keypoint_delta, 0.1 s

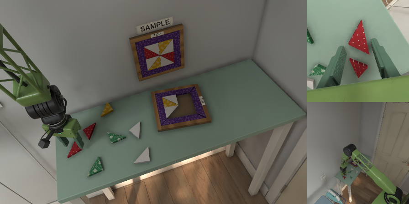R -386 728 482, 0 100 1, -98 0 20, 52. Base. Camera 759, -9 74 67, 99 12 0

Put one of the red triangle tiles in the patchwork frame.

R502517498499499500499499500 B500500500
